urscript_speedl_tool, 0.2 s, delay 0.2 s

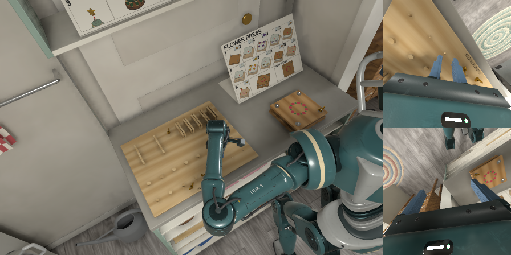R 643 658 696, 0 100 0, -99 0 -15, 110. L 3 913 534, 2 100 1, -40 2 -92, 24. Base. Camera 980, -10 79 61, 99 12 0

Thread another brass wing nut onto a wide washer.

speedl(in_tool([0.000, 0.000, 0.000, 0.00, 0.00, 0.00]), a=5) # right
rq_move(0) # right
speedl(in_tool([-0.080, 0.084, 0.049, 0.01, 0.02, -0.51]), a=5) # left
rq_move(199) # left
set_base([0.000, 0.000, 0.00])
